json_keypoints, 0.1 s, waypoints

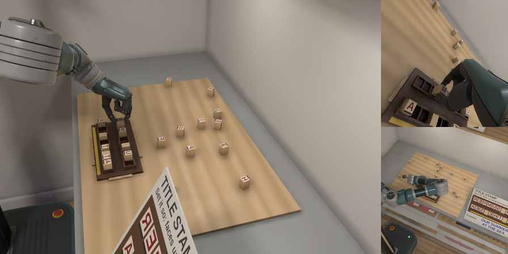R 431 -162 68, 0 -18 -98, 100 -1 0, 9, tips 16 29 124, 16 61 125, 7 45 63, -10 42 56, -22 42 51. Base. Camera 390 -1030 643, 23 78 -58, 96 -27 1
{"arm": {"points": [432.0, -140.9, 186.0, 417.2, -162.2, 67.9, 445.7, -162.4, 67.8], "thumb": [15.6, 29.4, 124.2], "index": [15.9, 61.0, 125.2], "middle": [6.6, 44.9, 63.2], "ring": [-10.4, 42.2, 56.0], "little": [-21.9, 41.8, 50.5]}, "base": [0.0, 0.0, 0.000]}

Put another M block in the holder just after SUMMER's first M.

{"arm": {"points": [432.1, -140.9, 179.9, 421.4, -162.3, 61.9, 441.4, -162.3, 61.8], "thumb": [16.3, 43.7, 120.2], "index": [17.8, 48.0, 121.2], "middle": [6.6, 44.4, 63.4], "ring": [-10.6, 42.4, 55.7], "little": [-21.5, 41.7, 50.5]}, "base": [-0.1, -0.5, 0.000]}
